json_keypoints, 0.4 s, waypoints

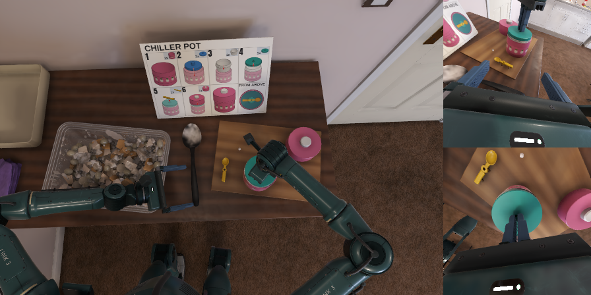R 475 -244 989, 0 0 -100, 83 -56 0, 5. L 402 -5 1005, 27 -88 -39, -96 -29 -1, 110. Base. Camera 293 -130 1904, 26 2 -97, 8 -100 0
{"right": {"points": [474.1, -244.1, 1108.8, 464.4, -237.2, 988.7, 484.9, -251.1, 988.8]}, "left": {"points": [369.4, 100.6, 1051.0, 339.6, -24.1, 1004.3, 464.0, 13.6, 1005.1]}, "base": [0.0, 0.0, 0.000]}

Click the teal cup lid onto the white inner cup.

{"right": {"points": [474.4, -247.1, 1109.8, 458.5, -236.0, 989.7, 491.3, -258.3, 989.9]}, "left": {"points": [369.6, 100.2, 1051.0, 339.8, -24.5, 1004.4, 464.2, 13.2, 1005.1]}}
